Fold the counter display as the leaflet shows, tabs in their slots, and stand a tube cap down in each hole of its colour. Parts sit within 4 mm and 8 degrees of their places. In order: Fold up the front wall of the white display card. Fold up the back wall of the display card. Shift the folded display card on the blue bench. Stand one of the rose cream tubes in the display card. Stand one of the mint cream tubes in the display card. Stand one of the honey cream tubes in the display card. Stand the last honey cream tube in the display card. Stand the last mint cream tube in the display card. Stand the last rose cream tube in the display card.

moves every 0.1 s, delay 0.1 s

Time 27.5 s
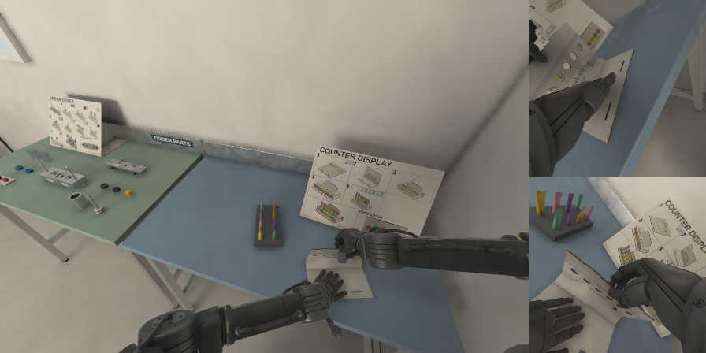C540 R560642330500600503499497600000t518539602i525549603m508550602r492534555l482533550e620562276 L546673308500600500429500430025t546413562i522379581m501371586r485378582l467397571e459614269

R499496491503500500500 Lm502520517
R498499507499499500500 Lm503520517
R498502522496499500500
R498505535494499500500
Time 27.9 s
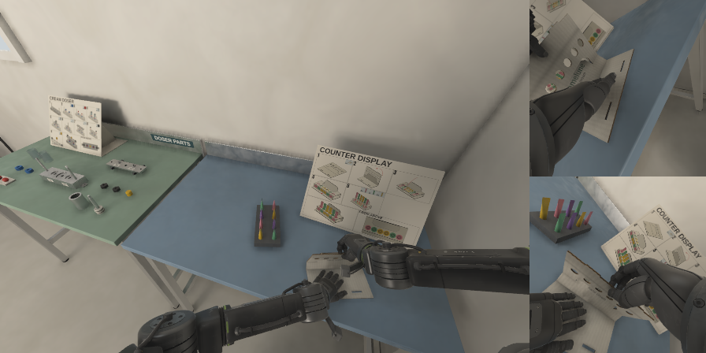C540 R560641327500600509499491600000t518539602i525548603m508550602r492534555l482533550e621562274 L546673308500600501429500429025t546413562i522379581m502371586r485378582l467397571e459614269

R498508543493500500500e485501529
R498513544492500500500 Lm503520517
R498518543493500500500
R498522539494500500500
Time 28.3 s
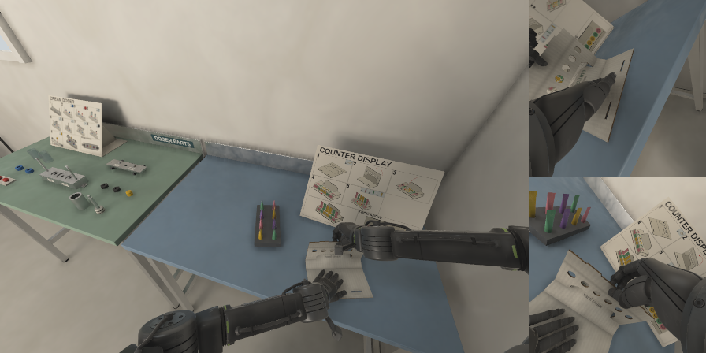C540 R560644339500600501499499600000t518540602i525549603m508549601r492534555l482533550e617563282 L546674308500600500429500429025t546413562i522379581m502371585r485378582l467397571e459614270

R498526536495500500500 Lm503521517
R498529530
R498532524 Lm503521517
R499534516503500500500t501527480m495483490
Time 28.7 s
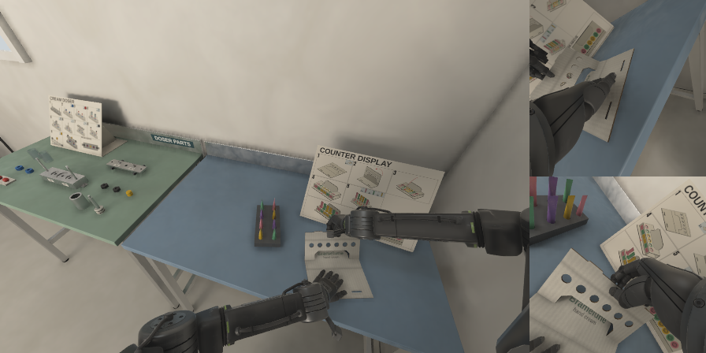C540 R560651351500600495499505600000t518542600i525550603m509551602r492534555l482533550e611565291 L546674308500600501429500429025t546413562i522379581m503371586r485378582l467397571e459614269

R499534509507500500500t501526481i491482491 Lm504520517
R499532500512500500500t500525482
R500529493516500500500t500524483m494480489 Lm502520516
R501522488517500500500t500523484
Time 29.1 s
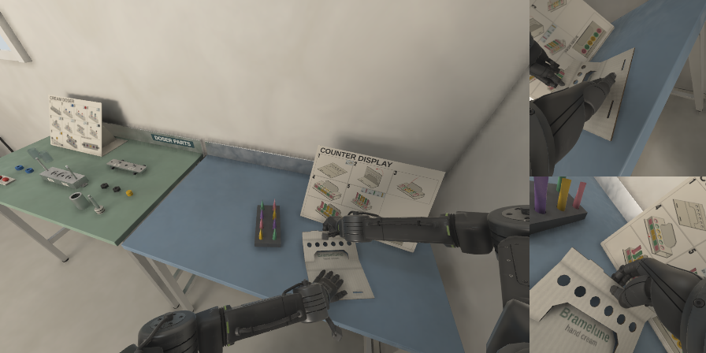C540 R560660356500600501499499600000t518544599i525553604m509554603r492534555l482533550e607571294 L547674308500600501429501429025t546413562i522379581m506371586r485378582l467397571e460614269

R501515486516499500500 Lm499520516
R501510487513499500500 Lm498519515
R501507489510499500500 Lm496518515
Lm494517514
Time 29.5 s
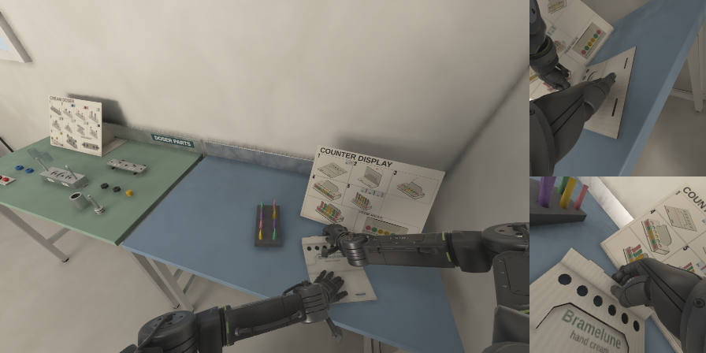C540 R560665354500598519499481598000t518545599i524553604m510554603r492534555l482533550e608578291 L547673308501600501429501430024t546413562i523379581m511373587r485378582l467397571e459614269

Li500499499m493517514
R501504495500500500500 Lm492517514
Li499500500m491516514
Li500500499m490516514
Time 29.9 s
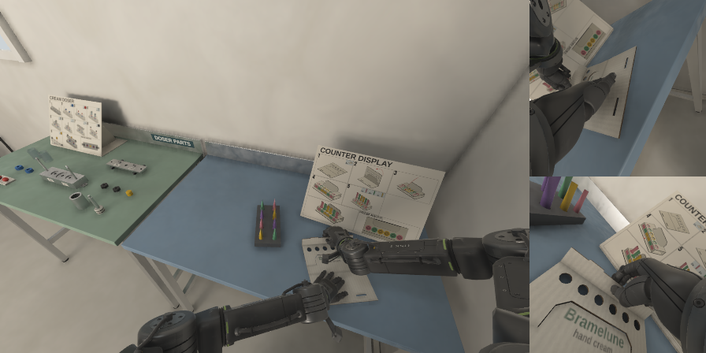C540 R560666353500597525499475597000t518545599i525553604m510554604r492534555l482533550e608579289 L547673307501600501429501430024t546413562i523378580m512373587r485378582l467397571e459614269

Lm490516513
R500503493499499500500 L497508501i500501501m489515513
R500503490499497500500 L497509503i500501501m488515513
R499503488499496500500e502497499 L496509504m488515513
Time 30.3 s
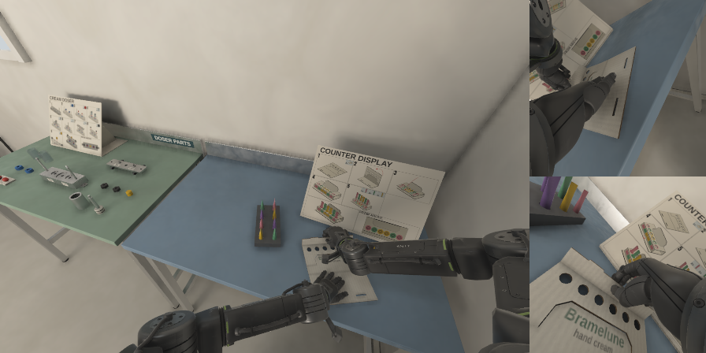C540 R560665353499597525498475597000t518546599i525553604m510554603r492534555l482533550e608579289 L547673307501600500428501430024t546413562i523379580m510373587r485378582l467397571e459614269

R499504488499496500500 Lm487515513
R499504489499497499500 Lm487515513
R500504490499497499500 Lm486515513
R500504491 Lm485515513
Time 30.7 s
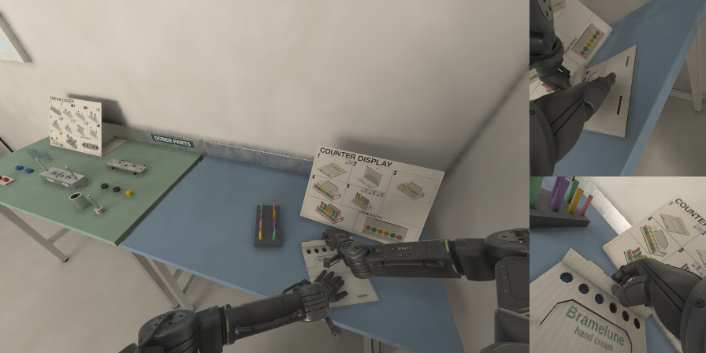C540 R559666351498597525495475597000t518546599i525553604m510555604r492534555l482533550e609578289 L547674308501600501428501431024t546413562i523380581m510372586r485378582l467397571e459613269

R500504492498498500500 Lm484515513
Lm484515513
Lm484516513
Lm483517513
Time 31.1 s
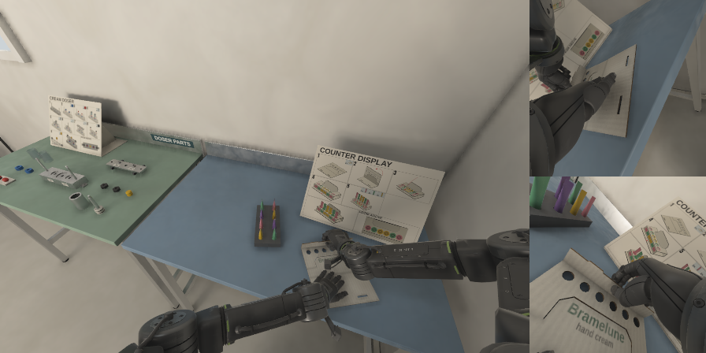C540 R559666351498597525493475597000t518545599i525553604m510554603r492534555l482533550e609578289 L547674308501600500428501431025t546413562i523380581m507371585r485378582l467397571e459613269

hold
Lm483517514
Rt501523483 L495510501m485518514e509494504
L495512501e509493505
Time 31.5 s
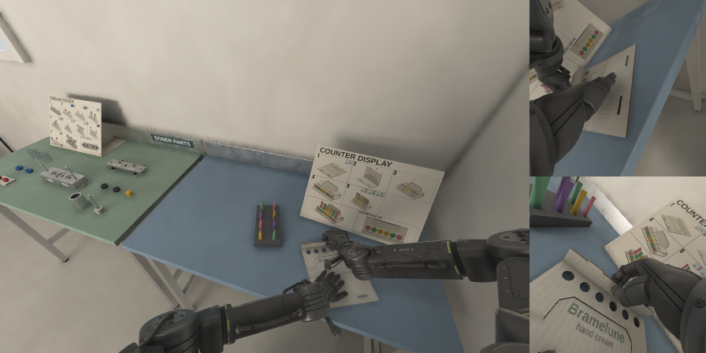C540 R559666350498597525493475597000t518545599i524553604m510554603r492534555l482533550e609578289 L547674308500600500427500431025t546413562i523380581m502370584r485378582l467397571e459613269

R500503493496498499500 L495512501i500500501m488519516
R500503491493497499500 Li500501501r500500499
R500503490492497499500 Li500501501m489520517
R500504490493497499500 Lm490520517r500501501
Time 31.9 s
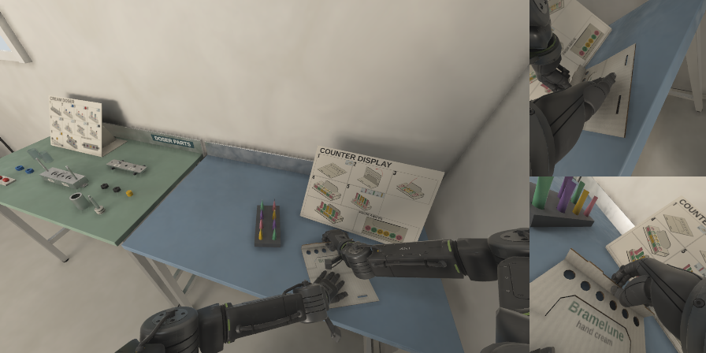C540 R559666350498598522491478597000t517545600i524553604m510554603r492534555l482533550e609578289 L547675308501600501427502431026t546413562i523379581m500369583r485377581l467397571e460613270

R500504490494497499500 Lm491522518
R500504490494497499500 Lr500500501
R501504490 Lm492522518r500501502
Li499501502m492522518
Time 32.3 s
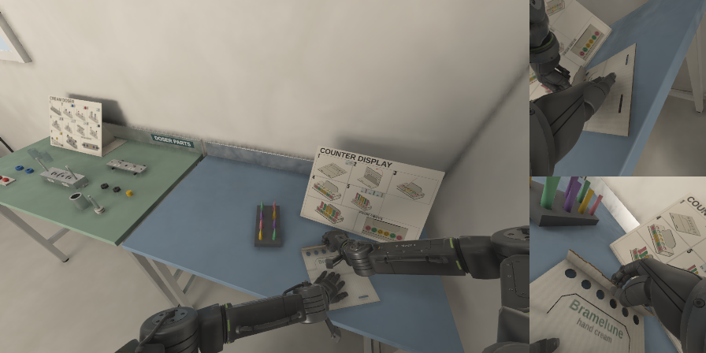C540 R559666348498599516488483598000t517544600i524553604m510554603r492534555l482533550e610576289 L547675308501600502427502431026t546413562i523379581m500369583r485377581l467397571e460613270

Lm493523518r500502502
Lm493523519r500504503
Li498502502m494524519r500503503
Li498503503r499501501
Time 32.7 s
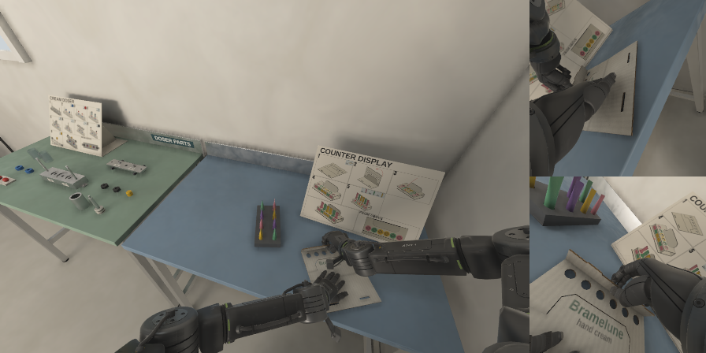C540 R559666348498599516488484598000t517544600i524553604m510554603r492534555l482533550e610576289 L547675308501600502428502431026t546413562i523379581m500370584r486378582l467397571e460613270

Rt498490503i500499500m500499500 Lm495524519r499501501
Rt498477504 Li499501501
Rt498477504i500499500 Li499501501m496524520
Rt498476502i499497499 Lm496525520
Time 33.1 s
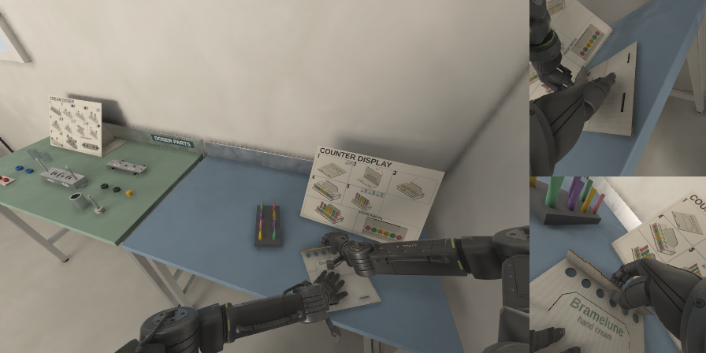C540 R559666347498599515488485598012t516532603i526557605m511557604r492534555l482533550e610576289 L547675308501600502428502431026t546413562i522379581m500370584r485378582l467397571e460613270

Rt498488501m499496499 Li499502502m497525520r500502502
Rt499497500
Rt500502500 Lm498526521
Lr500501502
Rt500502500 Li499502503m499527521
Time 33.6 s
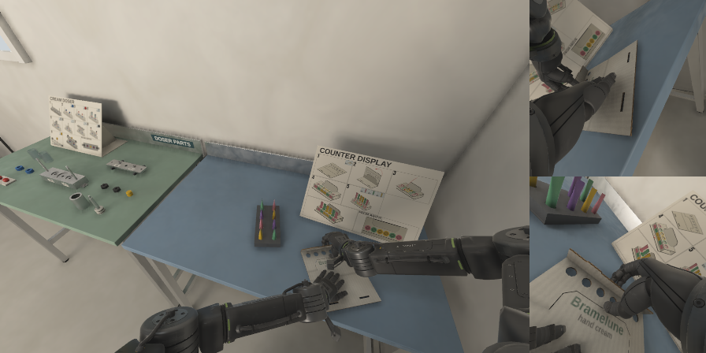C540 R559667347498599515488485598027t514518604i526558605m511558604r492534555l482533550e610576289 L547675309501600502428502431025t546413562i523379581m501370584r485379582l467397571e460613271

Lr500502502
Lm499527521r499501502
Li498502502
Li498501501m499528521r499501501
Lr499502502
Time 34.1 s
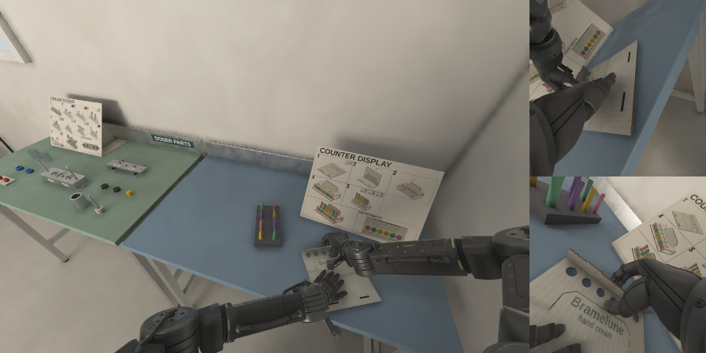C540 R559667347498599515488485598025t514520604i526558605m511558604r492534555l482533550e610576289 L547675309502600502428502430025t546413562i523379581m502370584r486378582l467397571e460613271

R500502498497499499500 Li498502502m499528521
R501501495491498498500 Lm499528521r499501501
R501500492484496497500
R501500490478496497500 Li499502502m499528521
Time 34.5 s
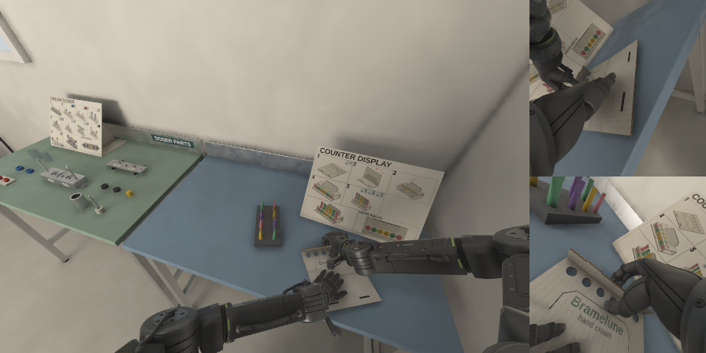C540 R559666347498599513487487598026t514520604i526558605m511558604r492534555l482533550e610575289 L547675309502600502428502430025t546413562i522379581m503370585r486379583l467397571e460613271

R501500491476497496500i498493499 Lm499528521r499501500
R500501492474498496500m498492498
R500502493474499496500m498490497 Lm499528521
R500504494474499496500i497491498 Lr499500500
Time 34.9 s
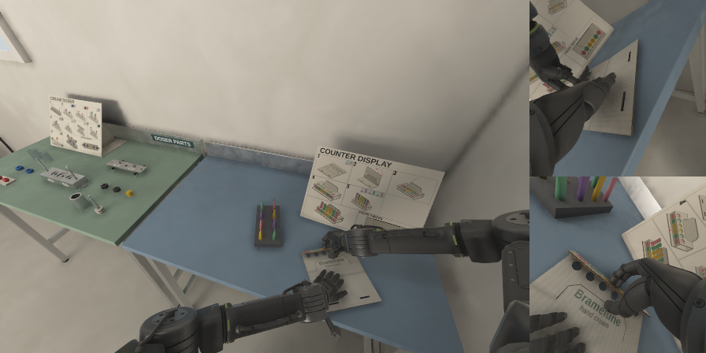C540 R560666345502599489484511598029t514520604i526560605m511562605r492534555l482533550e608570293 L547675309502600502428503430025t546413562i522380581m503370585r485379582l467397571e460613270

R501505496475499496500e480496521 Li500502503r499499500
R501505497482499497500i498493499m500499500e484498516
Re490502509 Lr500500501
R500502499 Li500501501
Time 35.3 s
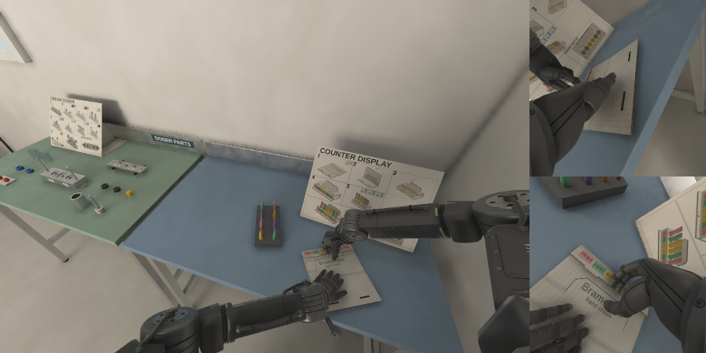C540 R560666343506593463484537592020t514520604i524553604m509552602r492534555l482533550e603567300 L547675309502600502429502430025t546413562i522379581m504370584r484378581l467397571e460613271

R500501500498500499500 Li500502502r501501500
Lr501502502
Ri501502500 Li500502502r501501501
Lr501500500
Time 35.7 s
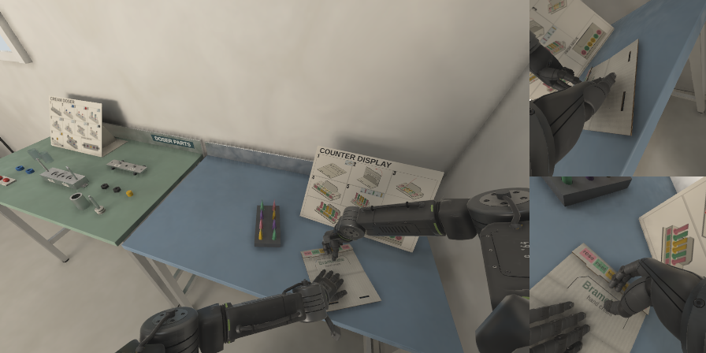C540 R560667343507592460484540590019t514520604i524551604m509553602r492534555l482533550e602567301 L547675309502600502429502430025t546413562i522379581m504370585r485379582l467397571e460613271

Li500502502
hold
R500502502500501500500 L496507500m498529521
R499502505 L496502503494500506500e507497503
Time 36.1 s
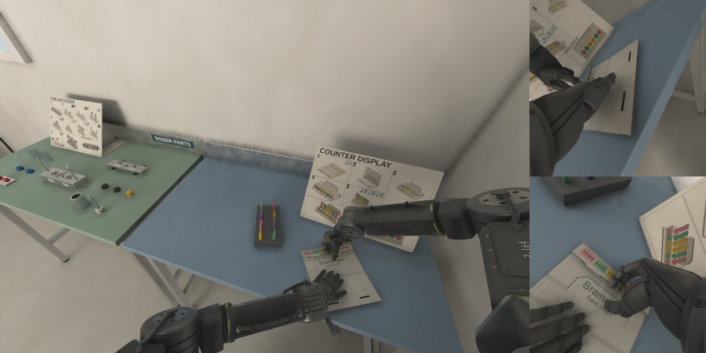C540 R560667343507591460485540590019t514520604i524551603m509553602r492534555l482533550e602567301 L547675309502600502429502430025t546413562i522379581m504370585r485378582l467397571e460613271

R498502508500504500500 L492501506494503506500i500502502e504497504
R497502510499506500500 L488502509494505506500e499497505
R496501511499509500500i501505502 L482505511495508505500e494495507
R496501512500511500500i502506502 L478506513496509505500m496524517
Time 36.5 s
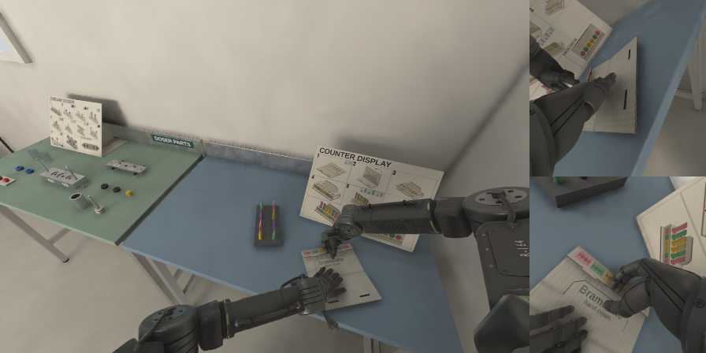C540 R559667345505591460488541591017t514520604i523549602m509552602r492534555l482533550e600567302 L545673311500600500425500433022t546413562i522381583m507374588r486378582l467397571e459612271

R496501511500512500500 L477506514496510504500i500499499m495524517
R496501509500512500500 L477506514496509504500i500498498m493523517
R497502506500510499500i501504501 L480506513497508504500m491523517
R498502504500507499500i500501501m501503502 L484507510497505504500m490522516
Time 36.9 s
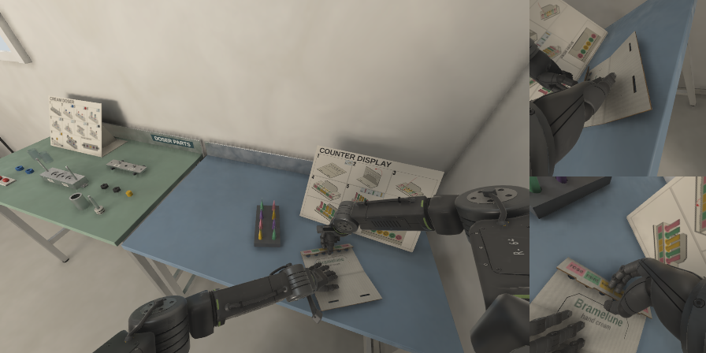C540 R558666348499591459500541591019t514520604i524553604m509551601r492534555l482533550e598568303 L540673315499600500417499444023t546413562i523380582m511374589r486378582l467397571e455610274

R498502502500504500500 L488507506497503504500m489521516
R499501500499503500500 L491507503m488520515
L492507502m487520515
Rm501503502 Lm486520515
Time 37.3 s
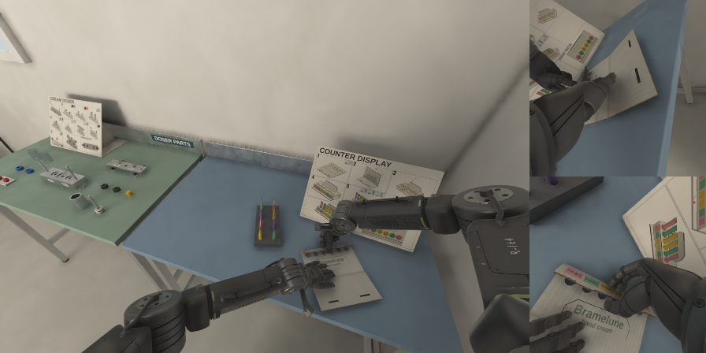C540 R557666349498591460505540591019t514520604i524553604m509551601r492534555l482533550e597569304 L538673317499600500414499449023t546413562i523379581m511374588r486378582l467397571e452608276

R499502499 Lm485519515
R499502499500500500500 Lm485519514
Lm485519514
Lm485519514
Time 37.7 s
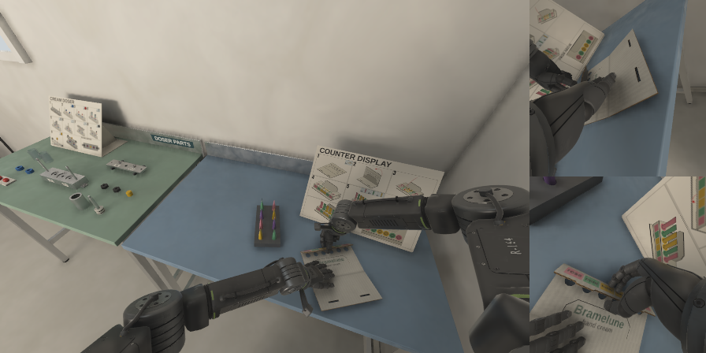C540 R557666349498591460505540591019t514520604i524553604m509552602r492534555l482533550e597569304 L538673317499600500414499449024t546413562i523379581m508373588r486378582l467397571e452608276

Lm485518513
R500502499501500500500 Lm484518513
R500500499507499500500 Lm484518513
R500499499513497499500 Lm486517513
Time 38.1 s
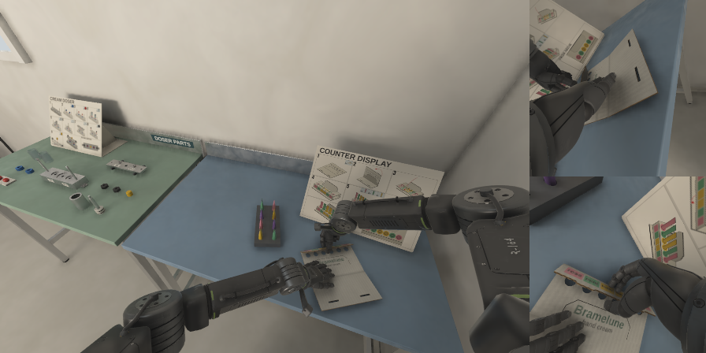C540 R557666349498592461505539592020t514520604i524553604m509552602r492534555l482533550e598569304 L538673317499600500414499449024t546413562i523379581m504373588r486378582l467397571e452608276

R499497499518496499500 Lm487517512
R499497499519496500500 Lm489517512
R499497499520495501500 Lm490516512
R499497499519495501500
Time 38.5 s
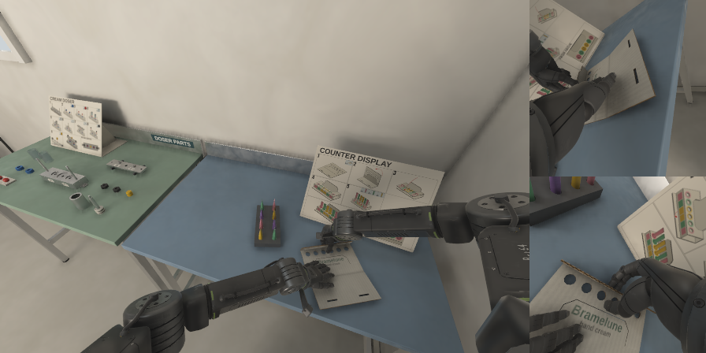C540 R557666349500598479502521598021t514520604i524553604m510555603r492534555l482533550e602569300 L538673317499600500414499449024t546413562i523379581m499373587r486378582l467397571e452608276

R499497500516496500500
R499498500513497500500 Lm492515512
R499498500511497500500e505503494 Lm493515512
R499499499509497500500 Lm494515512
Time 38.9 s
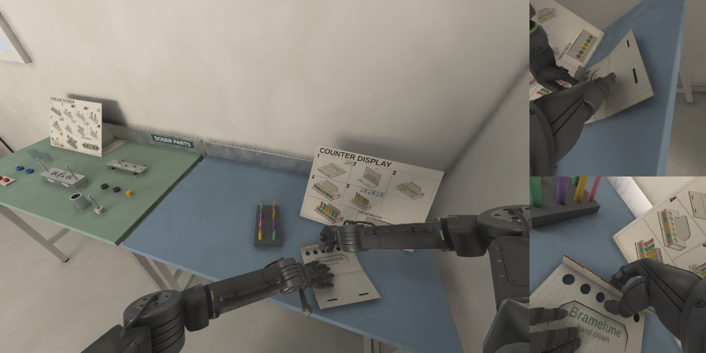C540 R557665350500600497497503600021t514520604i524553604m510554603r492534555l482533550e605572296 L537673317499600500414499449024t546413562i523379581m498372586r486378582l467397571e452608276

R499499499506498500500 Lm495514512
hold
Rt499499500 Lm496514512
Lm496514512
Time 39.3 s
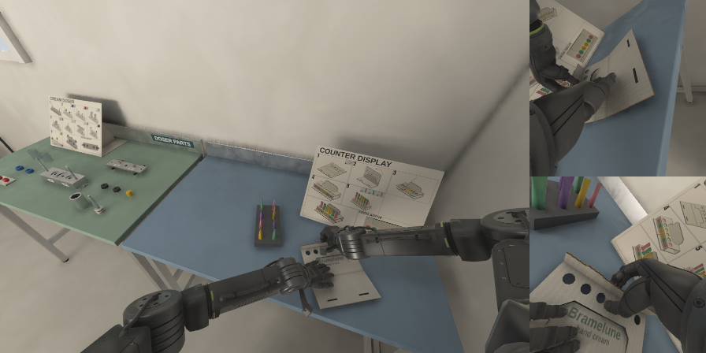C540 R557664350500600503495497600021t514520604i524553604m510554603r492534555l482533550e606572295 L537673317499600500414499449024t546413562i523379581m499372586r486378582l467397571e452608276

R500500500 Lm497514512
L497505501497498504500m497513511
Lm498513511
Rt499504500i496498501m496499502 L497505500m498513511
Rt499505500i496497501m496498502 Lm499513511
Rt499505500i497497501m496497501
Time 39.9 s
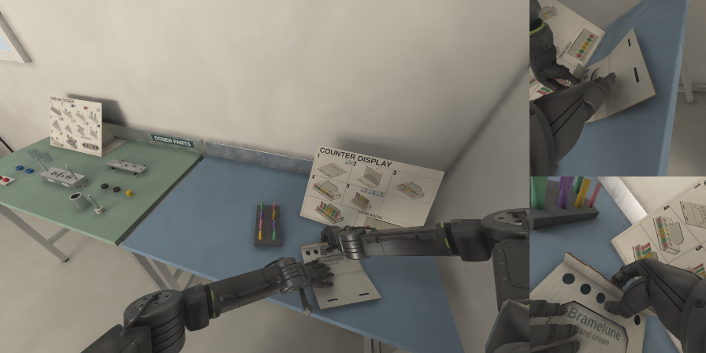C540 R557664350500600503495497600020t513521604i522552605m508554605r492534555l482533550e607572294 L537673317499600500415499448024t546413562i523379581m501372586r486378582l467397571e453608276

Rt500505500i499500500m498495500 Lm499513512
Rt500504500m499499500 Lm499512511
Rt500504500
Rt500504500 L497505499m499513512
